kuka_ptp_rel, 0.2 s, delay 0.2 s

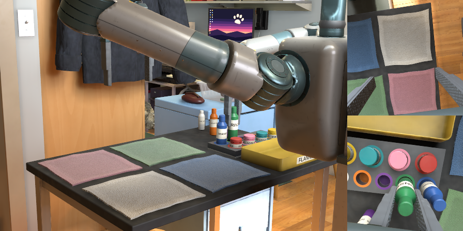R joints 101 39 -104 114 -85 80 -106, 551 -178 857, 0 0 -100, 2 100 0, 36. L joints 136 59 -111 116 118 -97 54, 473 340 1074, 0 0 -100, 0 100 0, 128. Torso joints 592. Base. Camera -639 1108 1274, 75 -63 -22, -64 -77 1

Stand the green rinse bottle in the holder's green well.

R: PTP_REL {A1 -0.51, A2 0.08, A3 -0.19, A4 -0.05, A5 -0.56, A6 -0.30, A7 -0.06}
R: GRIP(32.3)
